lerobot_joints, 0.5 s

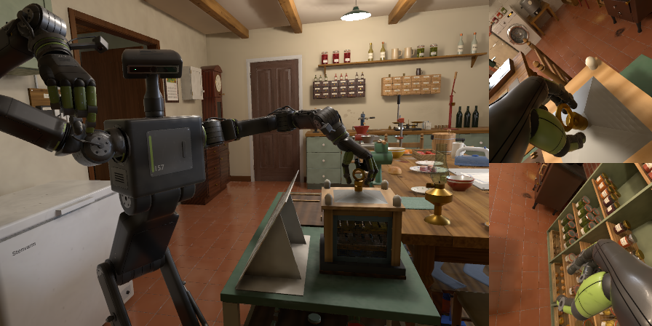R joints 11 118 24 109 112 -78 29, 375 -357 487, 0 0 -100, 100 0 0, 22, tips 15 21 124, 15 72 125, 6 43 74, -10 40 66, -21 39 60. L joints 106 66 -102 97 68 -68 56, 549 394 266, 0 -2 -100, -94 -35 0, 38, tips 15 -20 125, 23 -73 125, 6 -73 125, -10 -40 66, -21 -39 59. Torso joints 436. Base. Camera 1014 -582 514, -70 70 -17, 71 70 -4
{"right_j1.pos": 10.7, "right_j2.pos": 117.7, "right_j3.pos": 24.4, "right_j4.pos": 109.5, "right_j5.pos": 112.1, "right_j6.pos": -77.9, "right_j7.pos": 29.1, "right_grip.pos": 23, "right_thumb_x.pos": 14.6, "right_thumb_y.pos": 21.1, "right_thumb_z.pos": 124.2, "right_index_x.pos": 15.2, "right_index_y.pos": 72.0, "right_index_z.pos": 125.1, "right_middle_x.pos": 6.0, "right_middle_y.pos": 43.5, "right_middle_z.pos": 74.4, "right_ring_x.pos": -10.0, "right_ring_y.pos": 40.1, "right_ring_z.pos": 65.9, "right_little_x.pos": -21.3, "right_little_y.pos": 39.3, "right_little_z.pos": 59.5, "left_j1.pos": 106.2, "left_j2.pos": 66.4, "left_j3.pos": -102.4, "left_j4.pos": 96.6, "left_j5.pos": 67.7, "left_j6.pos": -68.2, "left_j7.pos": 55.7, "left_grip.pos": 39, "left_thumb_x.pos": 15.3, "left_thumb_y.pos": -20.3, "left_thumb_z.pos": 124.6, "left_index_x.pos": 23.4, "left_index_y.pos": -73.0, "left_index_z.pos": 125.5, "left_middle_x.pos": 6.0, "left_middle_y.pos": -72.8, "left_middle_z.pos": 125.1, "left_ring_x.pos": -9.9, "left_ring_y.pos": -39.9, "left_ring_z.pos": 65.6, "left_little_x.pos": -21.3, "left_little_y.pos": -38.9, "left_little_z.pos": 59.4, "t1.pos": 435.8, "forward.pos": 0.0, "left.pos": 0.0, "turn_left.pos": 0.0}

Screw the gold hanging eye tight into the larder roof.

{"right_j1.pos": 10.8, "right_j2.pos": 117.7, "right_j3.pos": 24.4, "right_j4.pos": 109.5, "right_j5.pos": 112.1, "right_j6.pos": -78.0, "right_j7.pos": 29.2, "right_grip.pos": 22, "right_thumb_x.pos": 14.8, "right_thumb_y.pos": 21.0, "right_thumb_z.pos": 124.2, "right_index_x.pos": 15.0, "right_index_y.pos": 72.2, "right_index_z.pos": 125.1, "right_middle_x.pos": 6.0, "right_middle_y.pos": 43.5, "right_middle_z.pos": 74.5, "right_ring_x.pos": -10.1, "right_ring_y.pos": 40.1, "right_ring_z.pos": 65.9, "right_little_x.pos": -21.0, "right_little_y.pos": 39.3, "right_little_z.pos": 59.7, "left_j1.pos": 103.9, "left_j2.pos": 47.0, "left_j3.pos": -102.9, "left_j4.pos": 81.5, "left_j5.pos": 65.8, "left_j6.pos": -104.3, "left_j7.pos": 113.2, "left_grip.pos": 39, "left_thumb_x.pos": 15.3, "left_thumb_y.pos": -20.4, "left_thumb_z.pos": 124.6, "left_index_x.pos": 23.3, "left_index_y.pos": -73.7, "left_index_z.pos": 125.1, "left_middle_x.pos": 6.0, "left_middle_y.pos": -72.8, "left_middle_z.pos": 125.0, "left_ring_x.pos": -9.9, "left_ring_y.pos": -40.0, "left_ring_z.pos": 65.9, "left_little_x.pos": -21.0, "left_little_y.pos": -38.9, "left_little_z.pos": 59.4, "t1.pos": 435.6, "forward.pos": 0.0, "left.pos": 0.0, "turn_left.pos": 0.0}
